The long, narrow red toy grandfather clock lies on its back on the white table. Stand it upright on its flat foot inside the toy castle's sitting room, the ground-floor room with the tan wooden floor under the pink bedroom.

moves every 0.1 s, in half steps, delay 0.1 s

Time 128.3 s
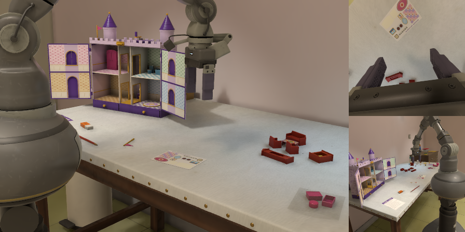C515 R517563538500600500461500592094e457448519

hold
R504502499500496500500
R510504499498490500495
R524512499494478501500
R538518497490466501496
R548524497488456502500
R554526496488452502496
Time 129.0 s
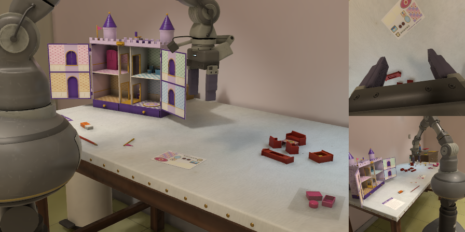C515 R519565537500600498453502588085e459450519

R554526496488450502500
R556526496488450502494
R556526496488450502500
R558528496488448502483
R556528496488448502500
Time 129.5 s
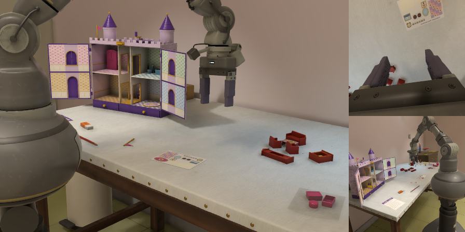C515 R531571537500599488423508564064e470460522

R556528496488448502495
R556528496488450500500
R556528496490450499500
R556528496490448499500
R556528496490448499500
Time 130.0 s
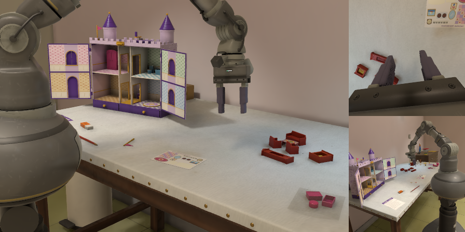C515 R542576536504598482407510536053e476468523

R556528496490448499500
R556528496490448501497
R556526496490450501500
R554528496488450502500
R554528498488450502500
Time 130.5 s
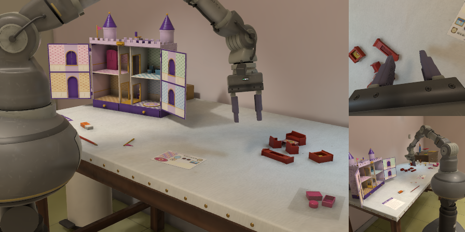C515 R553582535510597477401511500053e482477523

R554530496486448502500
R554530496486448502500
R554532494486450502500
R552532495486450502500
R550534495484452502500
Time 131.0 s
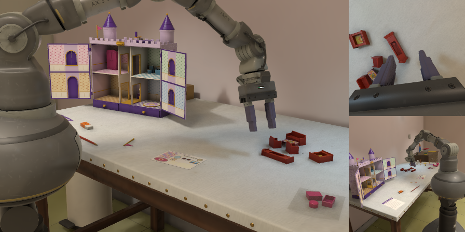C515 R565588534518595473408506461050e488490523

R544530494486456502500
R534526495488466502500
R521516495492478501500
R510508497496488501500
hold
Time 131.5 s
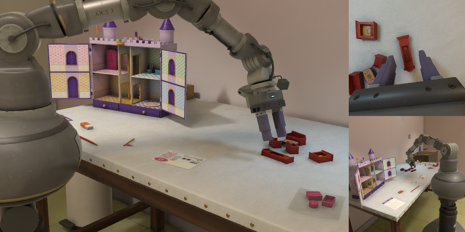C515 R572594533523593471420501440050e490497524

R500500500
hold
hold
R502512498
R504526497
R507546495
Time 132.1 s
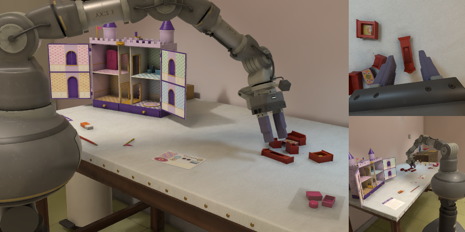C515 R573595533523593471421500438050e490499524

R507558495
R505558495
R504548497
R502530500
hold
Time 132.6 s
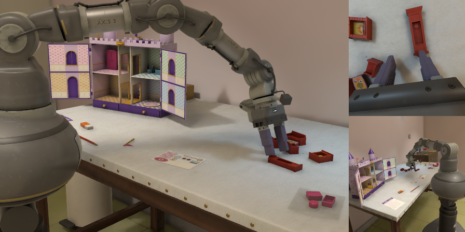C515 R574604532523593470421500438050e492507524

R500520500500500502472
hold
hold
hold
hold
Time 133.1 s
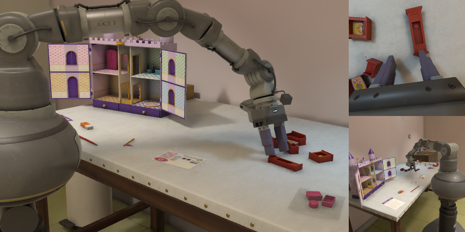C515 R573604532521593468421497439036e492508525

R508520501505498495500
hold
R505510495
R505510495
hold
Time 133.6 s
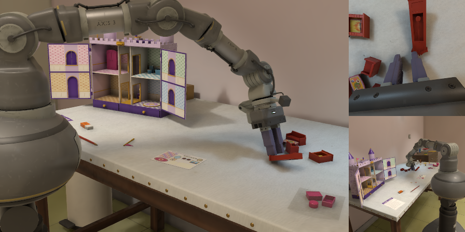C515 R573605533522593470421499439022e492508525

hold
R503506495
R502500498
R500494500
R498488500
R496478503
R494468501500500500508
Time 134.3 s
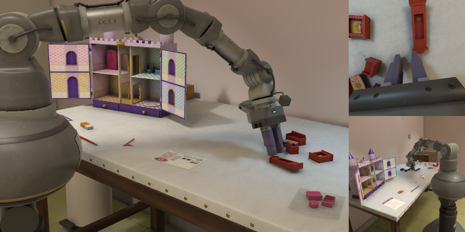C515 R573604533523593471421500438022e491505524

R498454486500502500500
R503446465500504500523
R511452436500508500500
R515466419500510500528
R513484423500510500500
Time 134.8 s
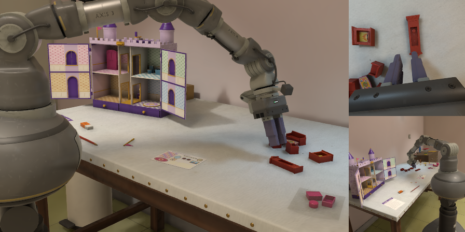C515 R573596527522593470420500440022e491499522

R512492442
R505496467500504500500
hold
hold
R500498498
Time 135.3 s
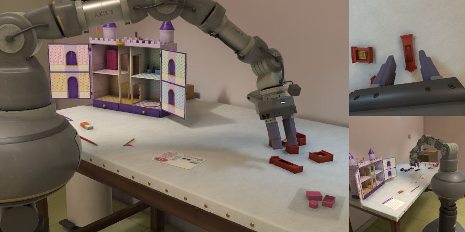C515 R575594518521593469418500443050e492498516

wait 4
R499512496
R501526492500502500500
R502546488500504500500
R502558488
R501558490
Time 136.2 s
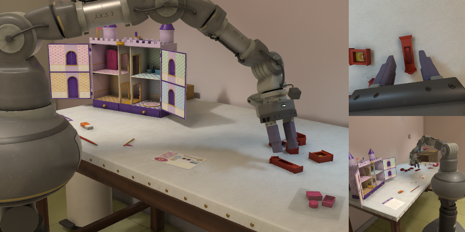C515 R575598516521593469417500444050e493502516

R501548494500502500500
R500530498
hold
hold
R500500500500500498472
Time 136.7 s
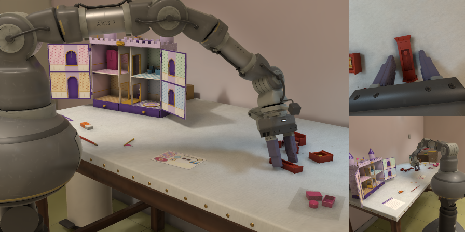C515 R575606515520593469416500445050e494508516

hold
hold
hold
hold
hold
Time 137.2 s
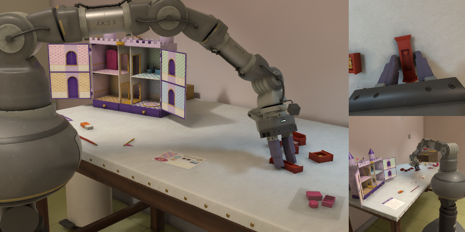C515 R576606515521593469416500445025e493507516

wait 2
R498486502500500500496
R493470507
R481442519504502499500
R463420536508504497500
R441410555513508494500
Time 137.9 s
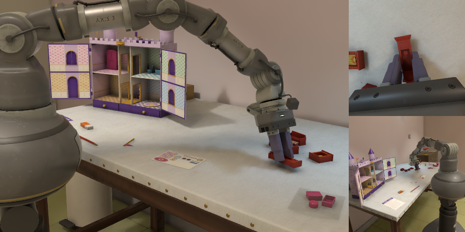C515 R573600518521593470416502446025e492499517

R422410572517510491500
R407422582521512489500
R398432590523514489500
R390444595527514488500
R387452597527514490500
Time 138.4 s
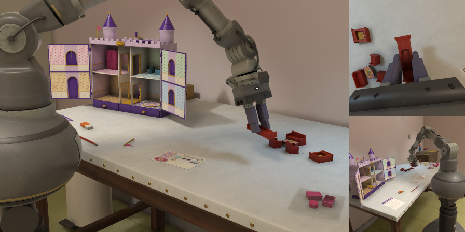C515 R558585532526594479413514453025e483478520

R385460598529514490500
R385464599529516490500
R385470599529516490500
R383472600531516489500
R383476600531516491500
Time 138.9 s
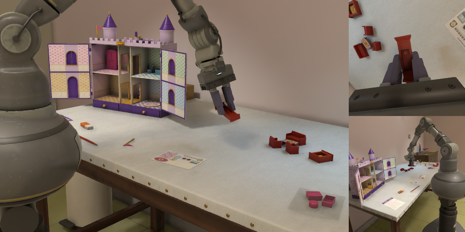C515 R536578551533594494411529466025e468460528

R383476600531514491500
R383478598527514492500
R383478598523512493500
R383480598519512493500
R385482598517510493500
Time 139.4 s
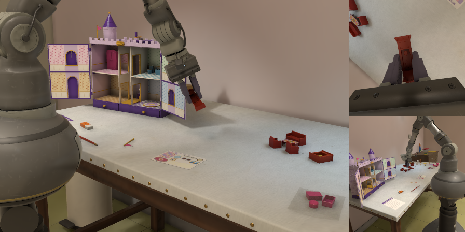C515 R511573573539591510410541483025e445450543

R385486598518510495500
R385490599520510495500
R385494601524512497500
R386498603526512496500
R386502603528512498500
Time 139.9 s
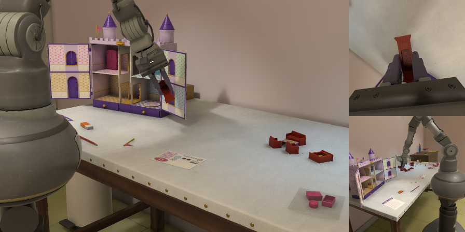C515 R488571593543588520411545496025e422449556

R386506603530512498500
R388510605532512499500
R388512607536512499500
R390516609538512500500
R390520607541512502500
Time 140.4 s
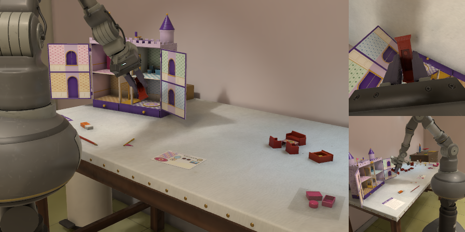C515 R466573614546582535411544514025e398456566

R392524609543512502500
R392526609543512504500
R395528610545512506500
R395528610548510507500
R398530608550510507500
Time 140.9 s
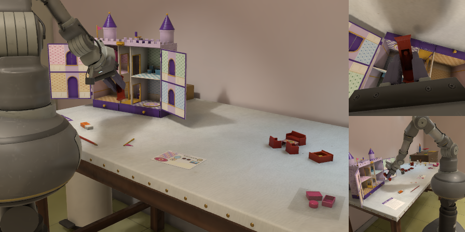C515 R445578636548570553412534534025e377469573

R402530607550508509500
R408528604550508509500e415602516
R418526603550508511500e429602514
R429524597550506511500e441602515
R444520589548506511500e460592514
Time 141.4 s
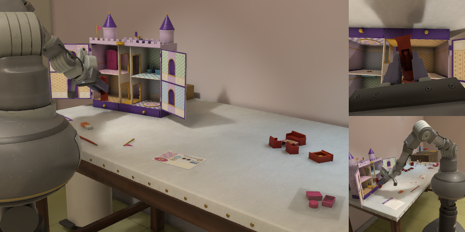C515 R427583657548552571413515547025e361488576

R464514572542502510500e478578515
R483508551532502510500e496552515
R496504529519500505500e504530512
R502500512
hold
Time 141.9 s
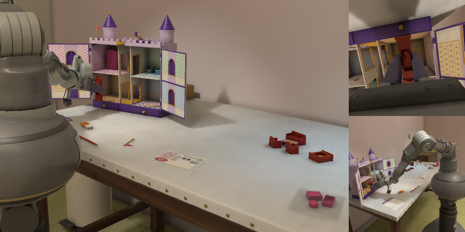C515 R422585667546539580414500550025e358499578

hold
hold
hold
R509500509
R519502518
R529504534502500500500
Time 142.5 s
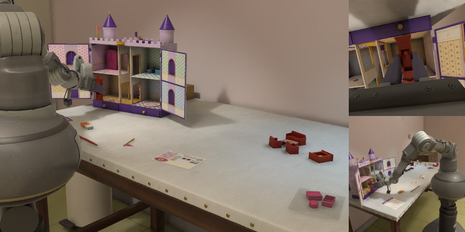C515 R423585668546538580413500550025e358499578

R535504545
R536502555
R537502557
R532502556
R527504549
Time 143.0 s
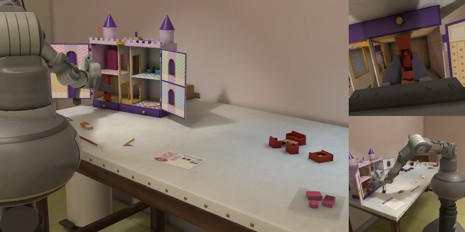C515 R430586678546537580414500550025e367504584

R519508534
R511510521
R505510507
hold
hold
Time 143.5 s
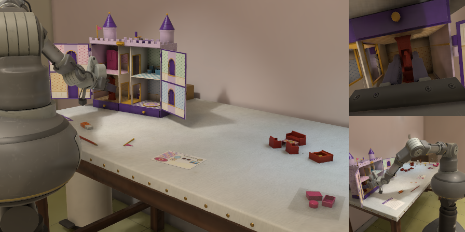C515 R433588683546537580413499550025e370508586

R500502500500500500521
hold
hold
hold
hold
hold
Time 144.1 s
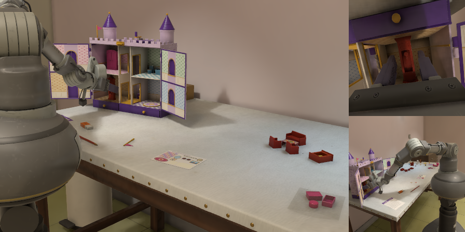C515 R433588683546537580413500550046e370508586

R500498498
R495498491
R489496479
R478494461
R467490442
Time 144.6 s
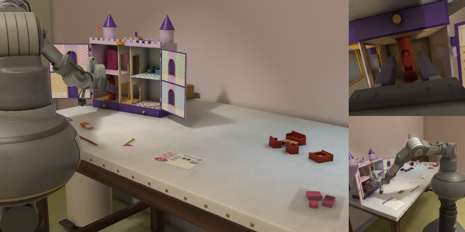C515 R432588681546537580413499550046e369507586

R457482425
R451474416e443446458
R451468414e443446454
R454466420e447450453
R465472436
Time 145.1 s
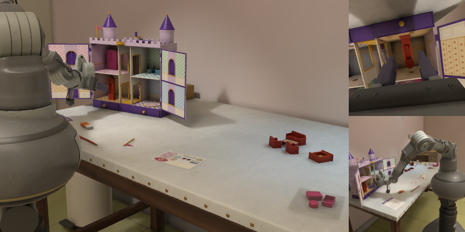C515 R422583665546537581413499550046e358496578

R475480453
R488488473
hold
hold
hold
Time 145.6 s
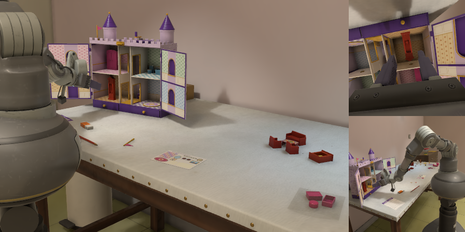C515 R419580659546537581413499550046e355493574

hold
hold
hold
hold
hold
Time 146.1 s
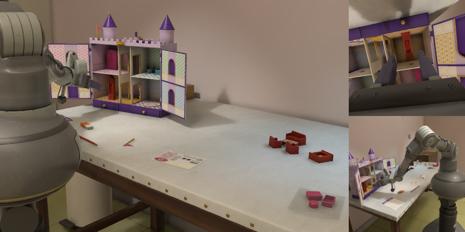C515 R419580659546537580413499550046e355493574

hold
hold
hold
hold
hold
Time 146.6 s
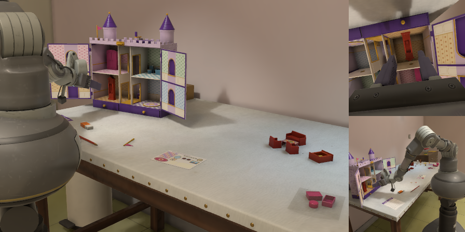C515 R419580659546537580413499550046e355493574

done
